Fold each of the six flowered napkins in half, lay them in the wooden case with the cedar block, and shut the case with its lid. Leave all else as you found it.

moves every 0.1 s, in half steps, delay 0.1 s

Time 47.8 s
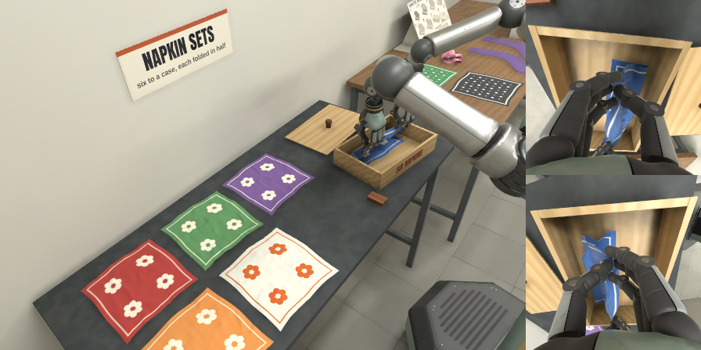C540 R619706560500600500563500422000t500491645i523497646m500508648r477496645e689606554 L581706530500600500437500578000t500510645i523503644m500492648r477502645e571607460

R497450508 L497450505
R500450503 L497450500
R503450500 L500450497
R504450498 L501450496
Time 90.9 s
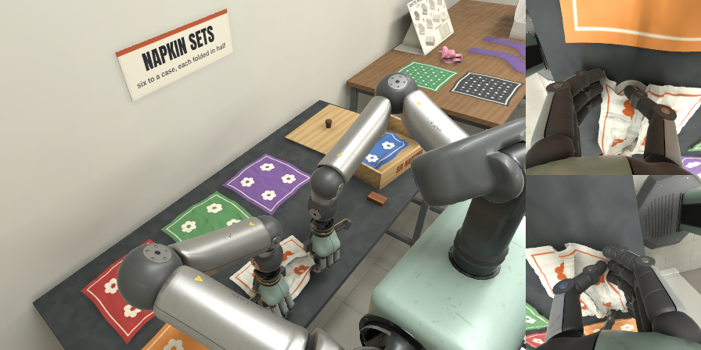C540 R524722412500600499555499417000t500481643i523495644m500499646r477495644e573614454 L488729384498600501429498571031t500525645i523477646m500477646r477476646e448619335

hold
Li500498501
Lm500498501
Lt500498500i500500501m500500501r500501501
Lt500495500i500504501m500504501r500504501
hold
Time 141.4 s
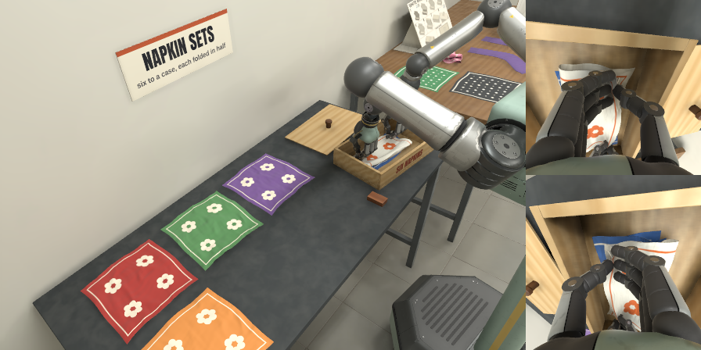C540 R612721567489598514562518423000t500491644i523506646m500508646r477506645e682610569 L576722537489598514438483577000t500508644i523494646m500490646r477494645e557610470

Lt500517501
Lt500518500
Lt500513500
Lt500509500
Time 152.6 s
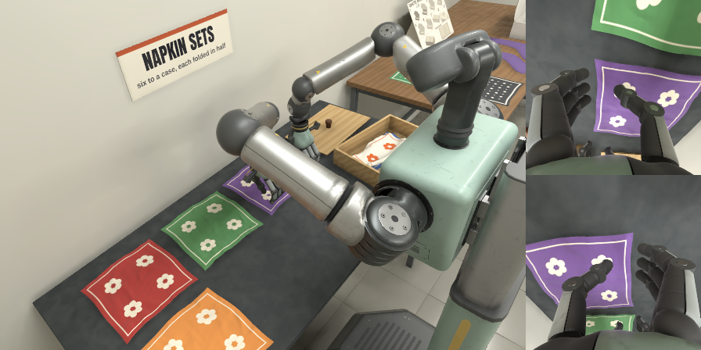C540 R518717522501600500571499429035t500490645i523542647m500543647r477542646e585610527 L486717484501600499423501563035t500510645i523458646m500457647r477457646e480611417

R501552498 L501552498e498530513
R503540500 L501540498e499526512
R501528498 L501528498
R501512498 L502512497
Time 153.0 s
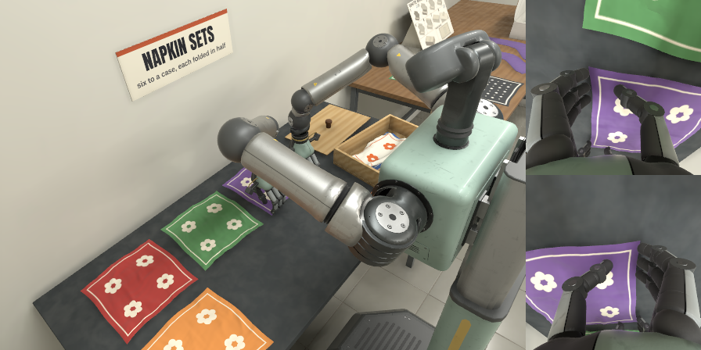C540 R519728522501600499570499429035t500490645i523542647m500543647r477542646e583619529 L486728484501600499422501563035t500510645i523458646m500457647r477457646e479617420

hold
hold
L500502497
Li500510500m500508500r500510500
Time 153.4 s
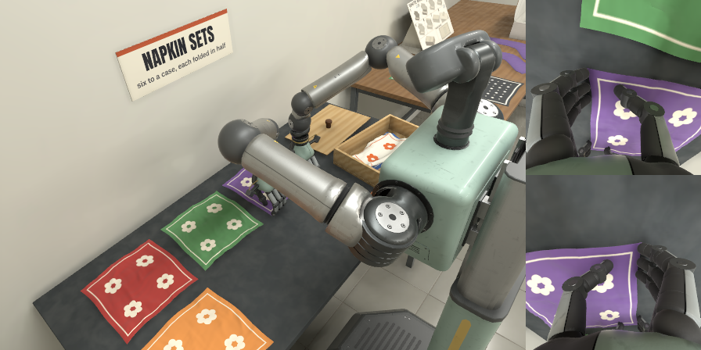C540 R518730522500600500570500429035t500491645i523542647m500543647r477542646e583620529 L486730484500600499422501563035t500510645i523458646m500457647r477457646e479618420

Li500510502m500510502r500510502
Lt500501501i500509502m500513500r500509502
Li500507502m500515498r500508501
Li500507502m500516497r500509501
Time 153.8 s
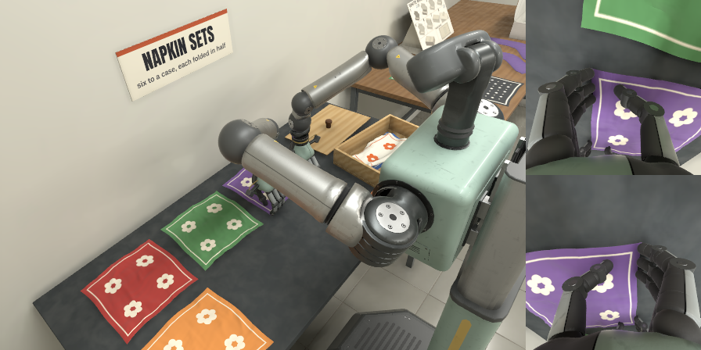C540 R519730522500600500570500429035t500490645i523542647m500543647r477542646e583620529 L486729484501600499422501563025t500510645i523464648m500468647r477465648e479618420

Li500508502m500513498r500509501
L498504499t500499499i500509501m500511499r500510500
Lm500510499r500512498
Lm500510499r500513498
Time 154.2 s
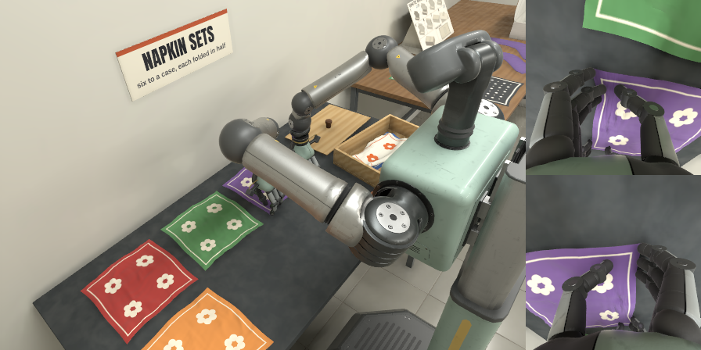C540 R519730522500600500570500429035t500490645i523542647m500543647r477542646e583620529 L486729484501600498422502563009t500510645i523466650m500484645r477476649e480618421

Lm500510498r500512498
Lm500511497r500511498
Lm500508498r500508498
hold
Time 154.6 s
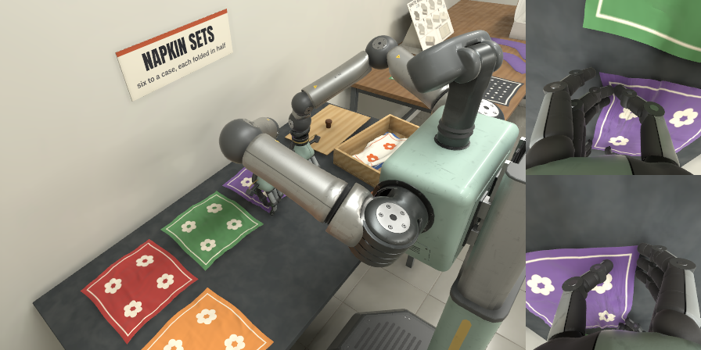C540 R519730522500600500570500429035t500490645i523542647m500543647r477542646e583620529 L486729484501600498422502563000t500510645i523466650m500495643r477490646e480618421

Ri500494500m500493500r500494500
Ri500495501m500494500r500496501
Ri500497501m500492499 Lt500499500
Ri500497501m500493499r500497501
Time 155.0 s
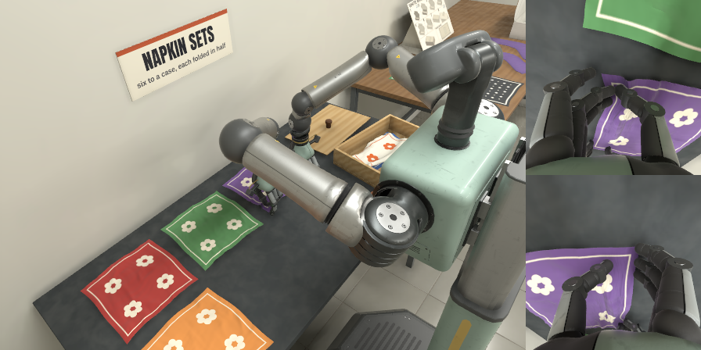C540 R519730522500600500570500429030t500490645i523539647m500538647r477539647e583620529 L486729484501600498422502563000t500511645i523466650m500496643r477493645e480618421

Ri500497501m500494499r500497501
Ri500496501m500495500r500497501
Ri500496501m500495500r500497501
Ri500495500m500496500r500497501
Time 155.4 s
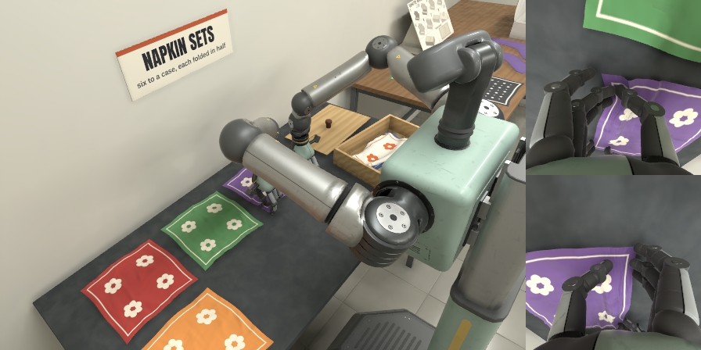C540 R519730522501600499570499429023t500490645i523537648m500531646r477537648e583620529 L486729484501600498422502563000t500511645i523466650m500496643r477493645e480618421

Ri500495500m500495500r500497501
Ri500495500m500495500r500496501
Ri500495500m500495500
Ri500495500m500495500r500497500
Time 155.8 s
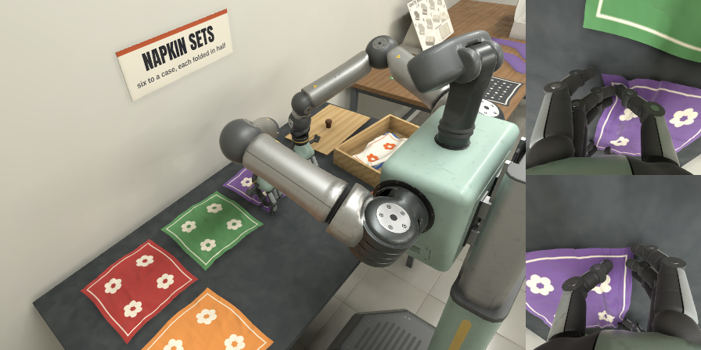C540 R519729522501600499570499429018t500490645i523533648m500526646r477537649e583620529 L486729484501600498422502563000t500511645i523466650m500496643r477493645e480618421

Ri500495500m500495500r500497500
Ri500495500m500495500
Ri500495500m500495499
Ri500495500m500495499
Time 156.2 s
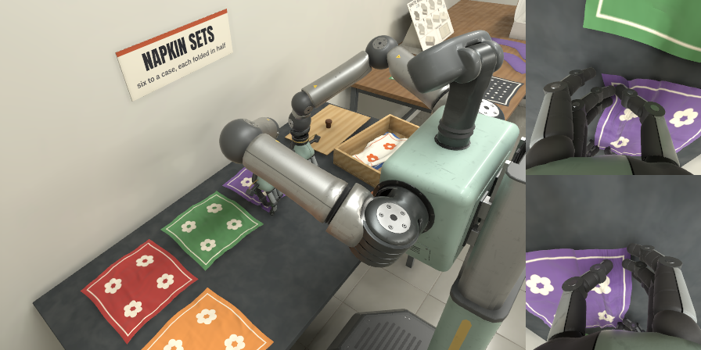C540 R519729522501600499570499429012t500490645i523528648m500520646r477537649e583620529 L486729484501600498422502563000t500511645i523466650m500496643r477493645e480618421

Ri500495500m500495499r500498500
R500494500503500502500i500495500m500495499 L497498500505502503500
R500482500505498503500i500494499m500495499 L498484499507506505500
R501472498505498503500i500494499m500495499 L498474499507506505500
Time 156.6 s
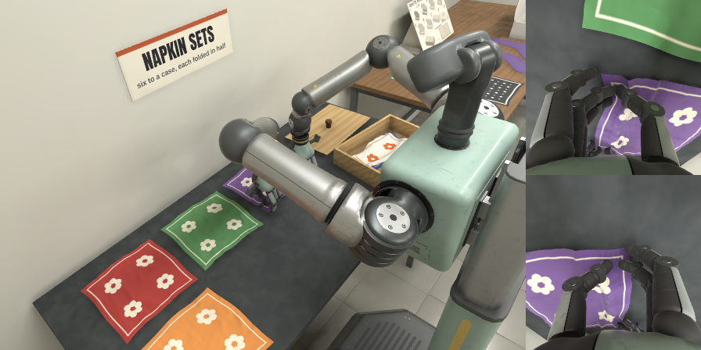C540 R519729522500600500570500429006t500490645i523524648m500514645r477535649e583620529 L486729484500600499423501563000t500511645i523470650m500496643r477494645e480618420

R502466497i500495499m500495499 L502468497
R503472495i500495500m500495499 L505472496
R502480497i500495500m500495499 L501480498
R500490500i500495499m500495499 L500490500
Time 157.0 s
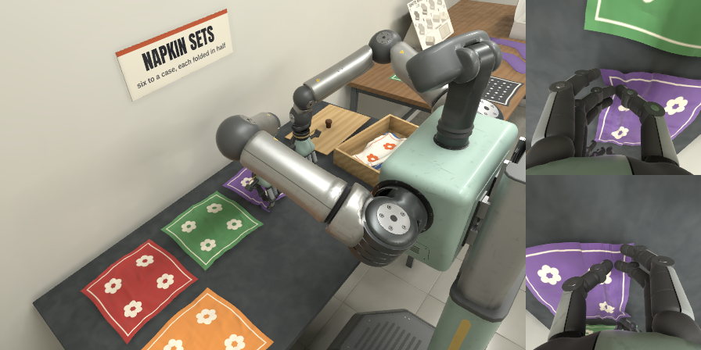C540 R519723522499600502571502430000t500490645i523518648m500508644r477535649e585616529 L486723484499600501424498565000t500511645i523473650m500496643r477494645e479614418

R500496500i500495499m500495499
Ri500495499m500495499 L501498498
Ri500495499m500495498
Ri500495499
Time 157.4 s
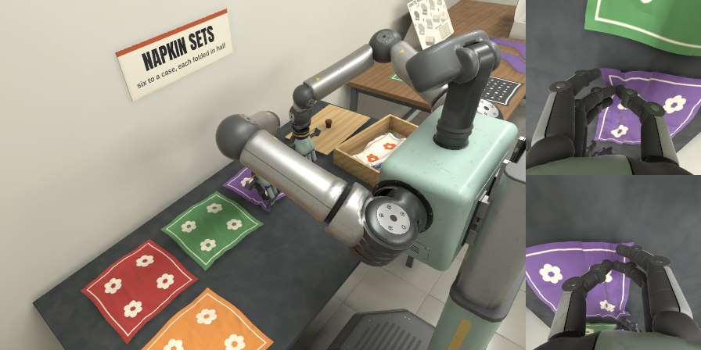C540 R519722522499600501571502430000t500490645i523512647m500505643r477535649e586615529 L486722484499600501424498565000t500511645i523473650m500496643r477494645e479613418

Ri500495499
Rt500494500i500505501m500511504r500480498 Lt500503500i500514497m500491504r500494502
R500498497t500490500i500510501m500515504r500484498 L502498501t500507500i500511497m500488504r500490502
R499498494t500488500i500513501m500517503r500491498 L500498503t500510500i500504497m500486503r500488501
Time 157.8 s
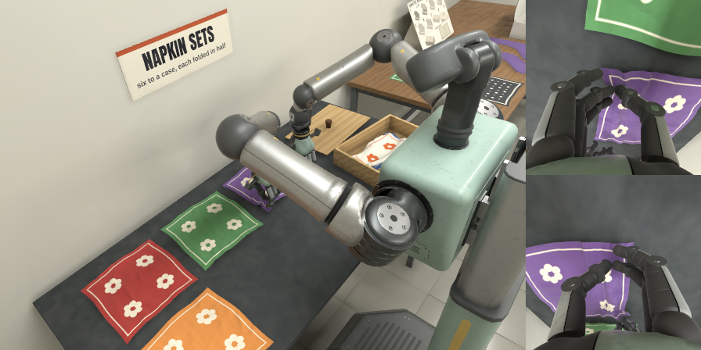C540 R519722522499600501571502430004t500487645i523511646m500509645r477526648e586615529 L486722484499600501424498565002t500512645i523480649m500492645r477491646e479613417

Rt500487500i500513500m500514501r500503499 Lt500512500i500495499m500487501r500488500
Rt500487500i500512500m500512500r500509500 Lt500512500i500490500m500488500r500488500
Rt500487500i500512500m500512500r500511500 Lt500512500i500489500m500488500r500488500
Rt500488500i500512500m500512500r500512500 Lt500512500i500488500m500488500r500488500
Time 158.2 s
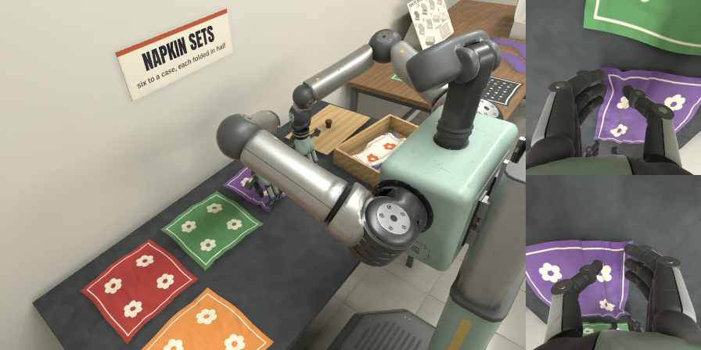C540 R518722522499600501571502430036t500473645i523526647m500526647r477526647e585615529 L486722485499600501424498565030t500525645i523476647m500477647r477477647e480613418

Rt500488500i500512500m500512500r500512500 Lt500513500i500488500m500488500r500488500
Rt500488500i500512500m500512500r500512500 Lt500513500i500488500m500488500r500488500
Rt500487500i500512500m500512500r500512500 Lt500513500i500488500m500488500r500488500
Rt500489500i500510500m500510500r500509500 Lt500513500i500488500m500488500r500488500
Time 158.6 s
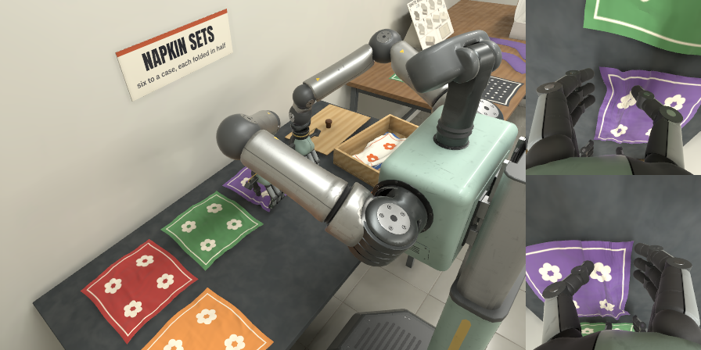C540 R518722522499600501571502430063t500459646i523540647m500540647r477541647e585615529 L486722485499600501424498565058t500538646i523462647m500463647r477462647e480613418

Rt500493499r500506499 Lt500509499
Lt500506499
hold
Rt500499500
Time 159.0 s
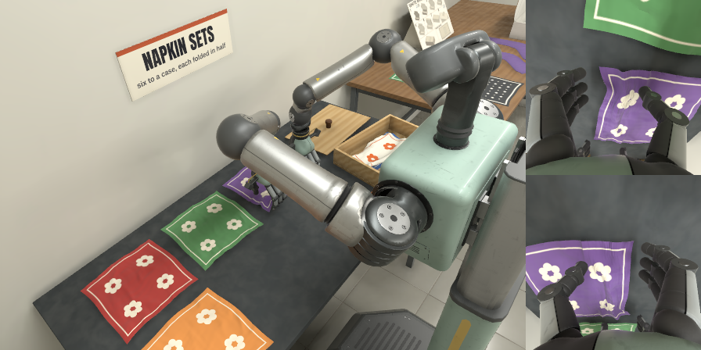C540 R518722522499600501571502430079t500451645i523548647m500548647r477548646e585615529 L486722485499600501424498565078t500549645i523453647m500453647r477453647e480613418

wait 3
R500508500500500503500 L502508501502500501500
R498516499 L502516501
R498522499503502502500 L502522501502500504500
R497524500 L502524501
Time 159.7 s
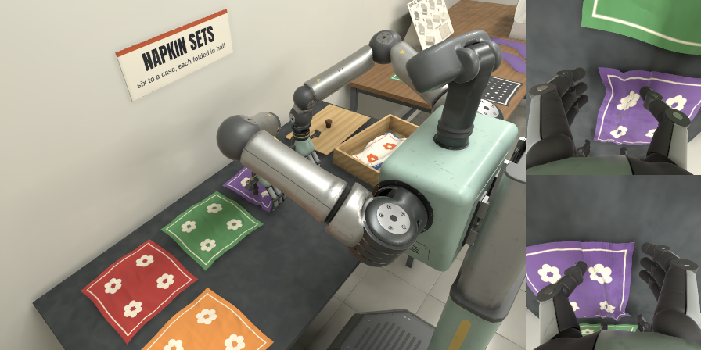C540 R518724522498600502571503429080t500450645i523548647m500548647r477548646e585617529 L486724485498600502424498565079t500550645i523453647m500453647r477453647e479614418

R498524499503502502500 L503522502
R498518499 L500518503502500501500
R500510500
R501502498 L501502498502500501500
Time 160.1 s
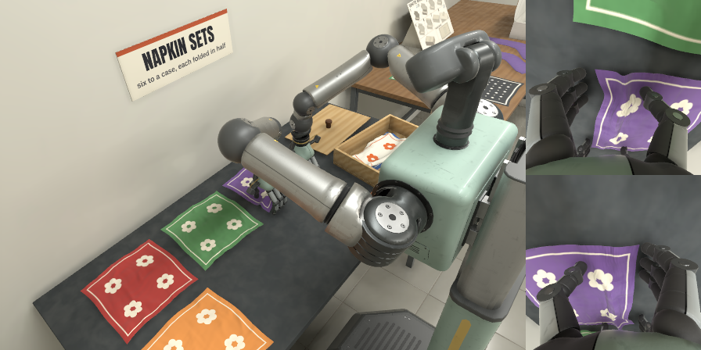C540 R518729522497600504570505429080t500450645i523548647m500548647r477548646e584620529 L486729486497600503424496565079t500550645i523453647m500453647r477453647e479617420

Rm500499500
R501502498
Rt500502500i500499500m500498500r500498500 Lt500497500i500501500m500501500r500501500
Rt500505500i500496500m500495500r500494500 Lt500493500i500504500m500504500r500504500
Lt500494500i500505500
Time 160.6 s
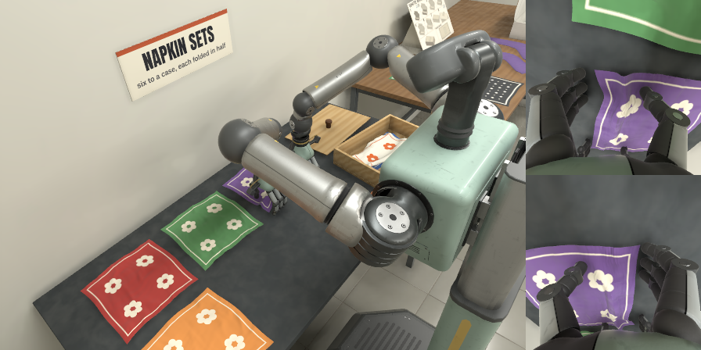C540 R517729522497600504570505429080t500451645i523548647m500548647r477548646e584620529 L486729486496600503424495565079t500549645i523452647m500453647r477453647e479618420

Ri500495500m500495500r500495500 Lm500505500r500505500
R500500500i500495500m500495500r500495500 Lt500498500i500505500
Rt500502500i500495500m500495500r500495500 Lt500496500i500505500m500505500r500505500
Rt500502500i500495500m500495500r500495500 Lt500496500m500505500r500505500
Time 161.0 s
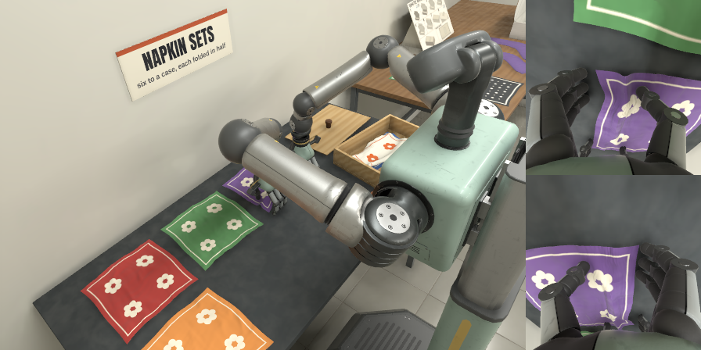C540 R518729522497600503570505429073t500455645i523546647m500545646r477542646e584620529 L486729486497600503424496565071t500544645i523454647m500455647r477455647e479618420

Rt500505500i500495500m500495500r500495500 Lt500495500i500505500
Ri500495500m500495500r500495500 Lt500495500i500505500m500505500r500505500
Rt500505500i500495500m500495500r500495500 Lt500495500m500505500r500505500
Rt500505500i500495500m500495500r500495500 Lt500495500i500505500m500505500r500505500
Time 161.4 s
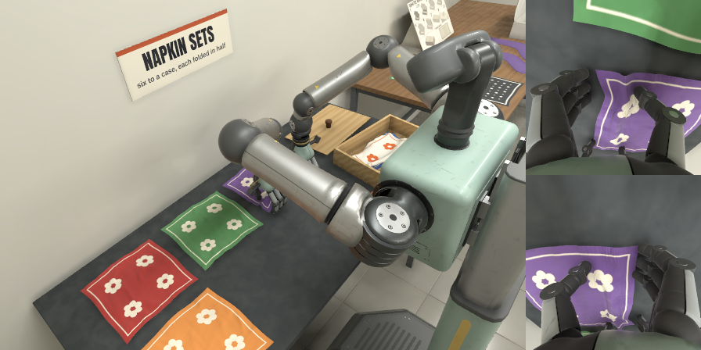C540 R518729522497600504570505429066t500458645i523542647m500541646r477536646e584620529 L486729486497600503424496565064t500539645i523457646m500457647r477458647e479618420

Rt500505500i500495500m500495500r500495500 L498500499t500495500i500505500m500505500r500505500
Rt500505500i500495500m500495500r500495500 Lt500495500m500505500r500505500
Rt500505500i500495500m500495500r500495500 Lt500495500i500505500m500505500r500505500
Rt500505500i500495500m500495500r500495500 Lt500495500i500505500m500505500r500505500
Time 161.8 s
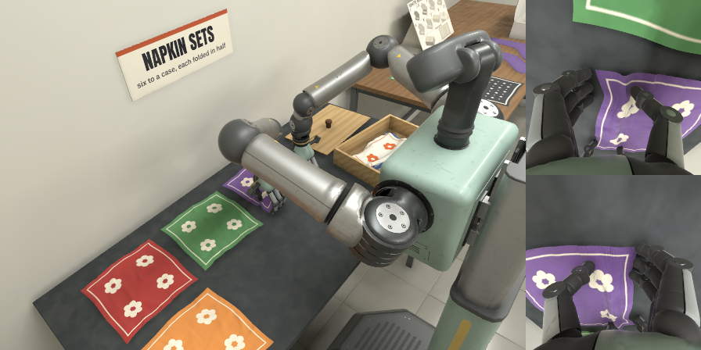C540 R518729522497600504570505429056t500463645i523538647m500536646r477530646e584620529 L486729486496600503424495565055t500534645i523460646m500461647r477462647e479618420

Rt500505500i500495500m500495500r500495500 Lt500495500i500505500m500505500r500505500
Rt500505500i500495500m500495500r500495500 Lt500495500i500505500m500505500r500505500
Rt500505500i500495500m500495500r500495500 Lt500495500i500505500m500505500r500505500
Rt500505500i500495500m500495500r500495500 Lt500495500m500505500r500505500
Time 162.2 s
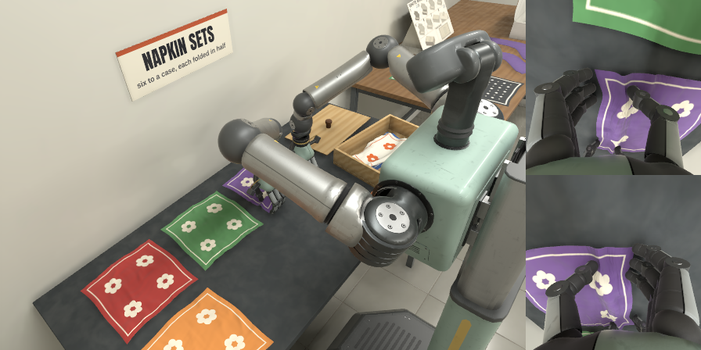C540 R518729522497600504570505429045t500468645i523535647m500531647r477525646e584620529 L486729486496600503424495565045t500529645i523462647m500467647r477468647e479618420

Rt500505500i500495500m500495500r500495500 Lt500495500m500505500r500505500
Rt500505500i500495500m500495500r500495500 Lt500495500i500505500m500505500r500506500
Rt500505500i500495500m500495500r500495500 Lt500495500m500505500r500506500
Rt500505500i500495500m500495500r500495500 Lt500495500i500505500m500505500r500506500
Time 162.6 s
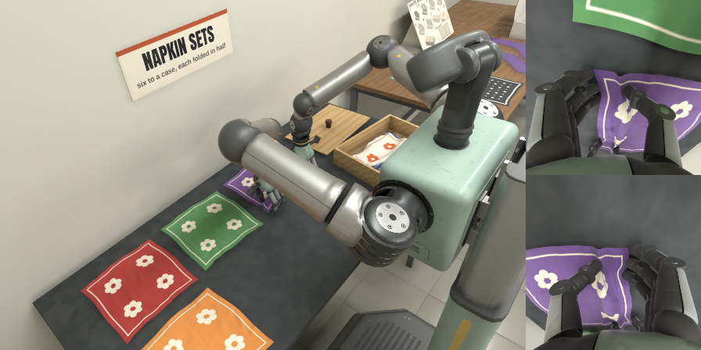C540 R517729522496600504570505429035t500473645i523529647m500525647r477519647e584620530 L486729486496600503424495565033t500523645i523463647m500472647r477474647e479618420

Rt500505500i500495500m500495500r500495500 Lt500495500i500505500m500505500r500506500
Rt500505500i500495500m500495500r500495500 Lt500495500m500505500r500506500
Rt500505500i500495500m500495500r500495500 Lt500495500i500501500m500505500r500506500
Rt500505500i500495500m500495500r500495500 Lt500495500m500505500r500506500
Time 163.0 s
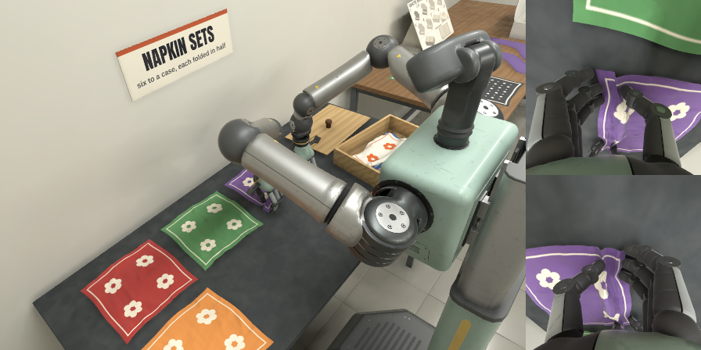C540 R517730522496600504570505429023t500479645i523523647m500520647r477514647e584620530 L486729486496600503424495565022t500518645i523464647m500478647r477481647e479618420

Rt500505500i500495500m500495500r500495500 Lt500495500m500505500r500506500
Rt500505500i500495500m500495500r500495500 Lt500495500m500505500r500506500
Rt500505500i500495500m500495500r500495500 Lt500495500m500505500r500506500
Rt500505500i500495500m500495500r500494500 L501500498t500495500m500505500r500506500
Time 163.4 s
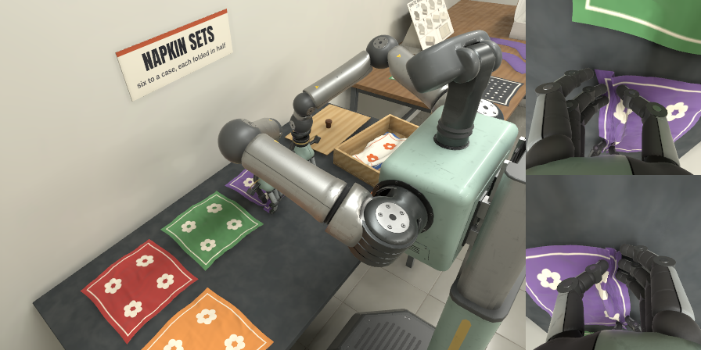C540 R517730522497600504570505429014t500484645i523518647m500515647r477509647e584620530 L486729486496600503424495565013t500513645i523463647m500483647r477487647e479618420

Rt500505500i500495500m500495500r500494500 Lt500495500m500505500r500506500
Rt500505500i500495500m500495500r500495500 Lt500495500i500501500m500505500r500506500
Rt500505500i500495500m500495500 Lt500495500m500506500r500506499
Rt500505500i500495500m500495500 Lt500495499m500506499r500506499
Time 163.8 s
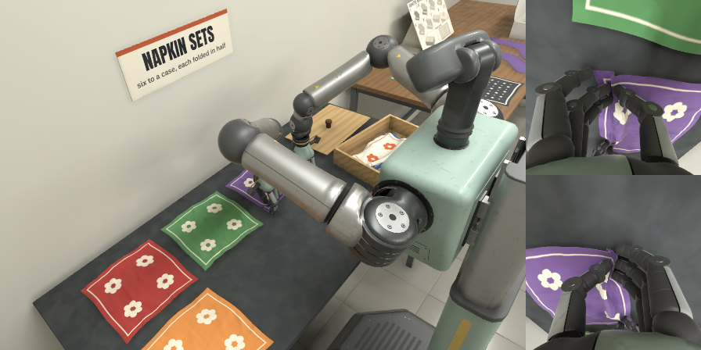C540 R517730522496600504570505429001t500489645i523512647m500508647r477502647e584620530 L486729486496600503424495565001t500508645i523463646m500489647r477494647e479618420

Rt500506499i500495500m500494499 Lt500498499m500502499r500502499
Rt500502499i500494500m500492499 Lt500493497i500503500m500506498r500503499
Ri500494500m500496499 Lt500488495i500506500m500508497r500505498
Ri500494499 Lt500485493i500507499m500510496r500507497
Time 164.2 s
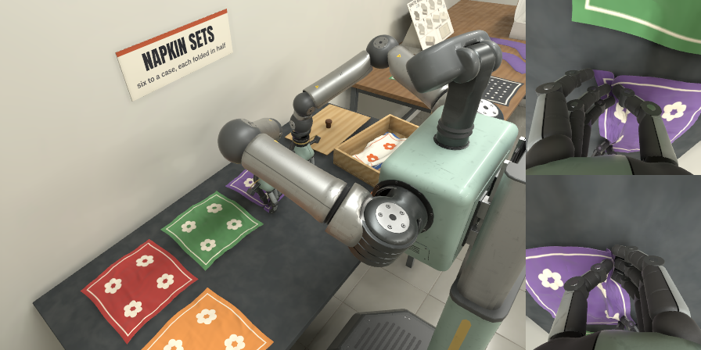C540 R517729522496600504570505429000t500490646i523506647m500508648r477502647e584620530 L486729486496600503424495565001t500507646i523464647m500489648r477498647e479618420

Rt500507498i500499499m500494498r500497499 Li500506499
Rt500512495i500498498m500492496r500495497 Lm500511496r500506497
Rt500516492i500496497m500489495r500493496 Lt500488494r500505498
Rt500516492r500493496 Lm500512496
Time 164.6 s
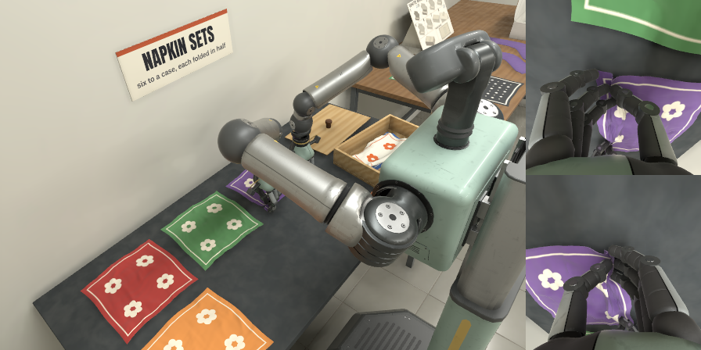C540 R517729522496600504570505429000t500490646i523502646m500507648r477501647e584620530 L486729486496600504424495565000t500503644i523471646m500488648r477501646e479617420

Li500501500
hold
hold
Li500501500
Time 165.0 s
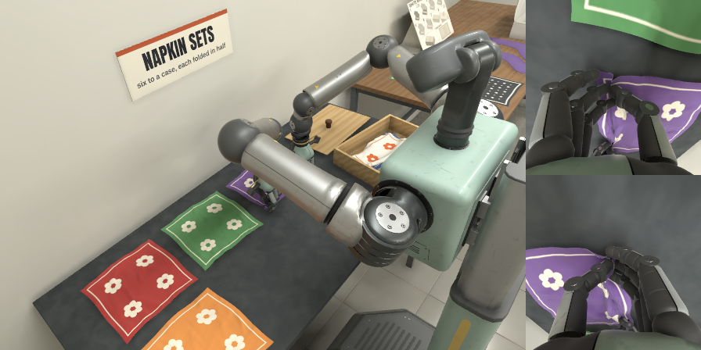C540 R517729522496600504570505429000t500491646i523499644m500508648r477499646e584620530 L486729486496600504424495565000t500502644i523472646m500488648r477501646e479617420

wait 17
R501500498
hold
hold
hold
hold
hold
L502504497
hold
hold
hold
R501496498 L502498497
R504490498498500499500 L502494497498500499500
R504482498 L503486495497500498500m500513495r500505498
R505478496498498499500 L506480495t500492496
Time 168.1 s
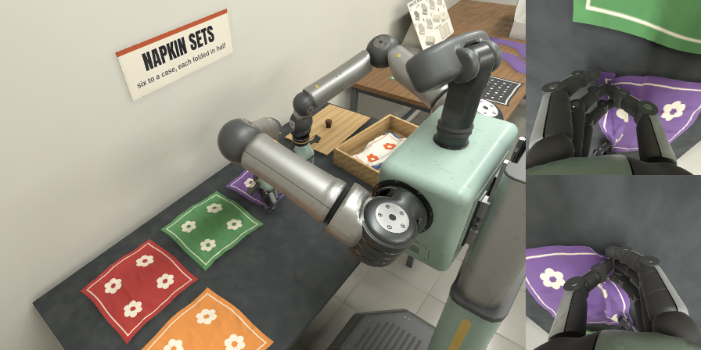C540 R518728522497600503570504429000t500491645i523499644m500508648r477498645e584619530 L486728486496600503424496565000t500499642i523473646m500489648r477504645e479617420

R507476493498498499500 L509478491500502497500i500501500
R510478490497498498500 L508478489500502497500
R510480490498496496500r500499500 L510478490498502499500e504484498
R512480489500496497500 L512480489498502499500e506484499
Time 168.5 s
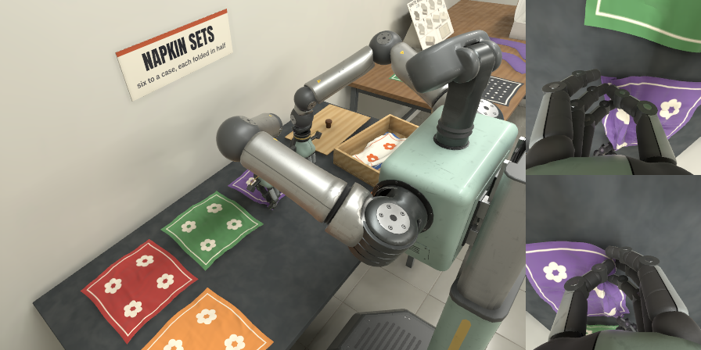C540 R519724521498600501571502429000t500492645i523499644m500509648r477494644e586617530 L487725485498600502425497566000t500498642i523473646m500487649r477506644e479615418

R514482488498496499500 L514482488498502499500m500514495
R516484487498496499500 L513482485500502497500t500495497r500496500
R514486488 L512486486500502497500
R510490490 L510490490498502499500t500498498i500499500m500513495r500495501
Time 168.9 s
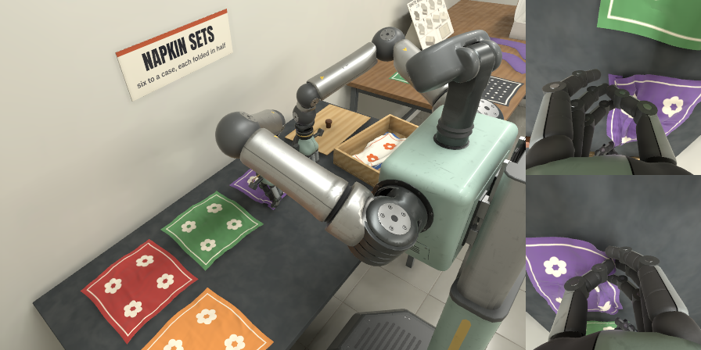C540 R522720518500600500573501432000t500493645i523499644m500509648r477494644e588614530 L490720482499600501426499567000t500498642i523474646m500487649r477505643e479611416

R505494493 Lt500504501i500495501m500508497r500494502
R502498497498498499500 Lt500504501r500495502
Lt500503501m500506498
R501498498500500500500 Lt500502500
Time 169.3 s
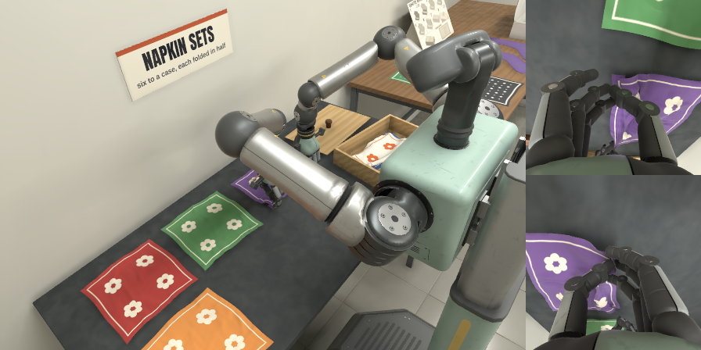C540 R523719518500600500574500433000t500493645i523499644m500509648r477494644e589613530 L491719481500600500426500568000t500503643i523470646m500489648r477499645e479610416

R501498498 Lm500505498
L502498497
Lt500504502i500503500m500505499r500498501
R506502499 Li500505500
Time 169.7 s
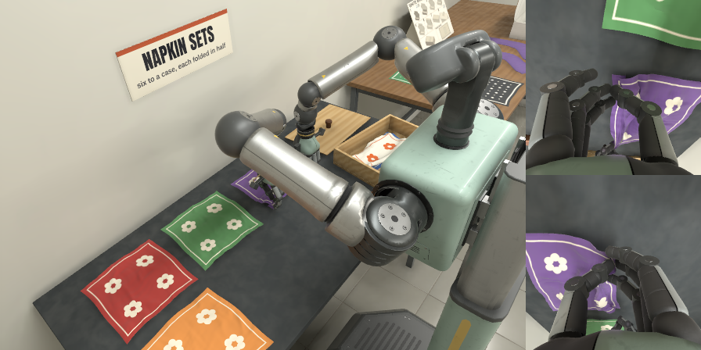C540 R523719518500600500574500432000t500493645i523499644m500509648r477494644e589613530 L491720481500600500426500568000t500504643i523469647m500490648r477498646e479610416

R517514497 Lt500503501i500505500
R526526498 Li500505500
R524534500e504514508 Li500505500
R517536500 Li500505500
